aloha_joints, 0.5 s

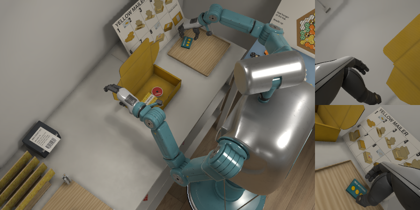R joints 45 52 -32 85 61 -60 -3, 577 -372 869, 0 0 -100, 95 31 0, 54, tips 15 12 125, 21 81 125, 4 82 125. L joints 27 6 -9 124 -5 -61 12, 596 202 1049, 71 0 -71, -71 0 -71, 73, tips 15 -3 124, 21 -91 126, 4 -91 125. Torso joints 289. Base. Camera 42 718 2365, 26 -39 -88, -82 -57 1
[0.474, 0.107, -0.151, 2.165, -0.093, -1.068, 0.208, 0.76, 0.015, -0.003, 0.124, 0.021, -0.091, 0.126, 0.004, -0.091, 0.125, 0.778, 0.909, -0.565, 1.492, 1.065, -1.048, -0.047, 0.57, 0.015, 0.012, 0.125, 0.021, 0.081, 0.125, 0.004, 0.082, 0.125, 0.289, 0.000, 0.000, 0.000]

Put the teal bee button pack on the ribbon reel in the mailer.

[0.474, 0.107, -0.151, 2.165, -0.093, -1.069, 0.208, 0.76, 0.015, -0.003, 0.124, 0.021, -0.091, 0.125, 0.004, -0.091, 0.125, 0.702, 0.862, -0.588, 1.455, 0.995, -0.946, -0.026, 0.60, 0.015, 0.012, 0.125, 0.021, 0.082, 0.125, 0.004, 0.082, 0.125, 0.289, 0.000, 0.000, 0.000]
